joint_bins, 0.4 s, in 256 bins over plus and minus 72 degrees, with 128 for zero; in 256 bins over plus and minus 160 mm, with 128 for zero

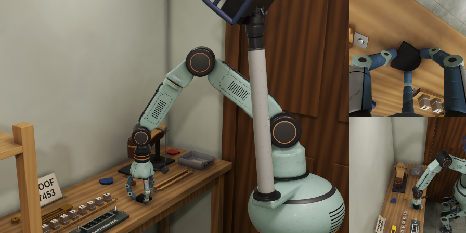R joints -36 39 102 -9 32 -51, 386 298 15, 0 0 -100, -7 100 0, 49, tips 0 -31 147, 29 17 146, -28 17 146. Torso joints 265. Camera -816 1439 827, 64 -71 -29, -74 -67 0

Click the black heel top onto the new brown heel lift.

128 127 128 128 129 128 59 128 130 127 126 127 127 131 127 127 128
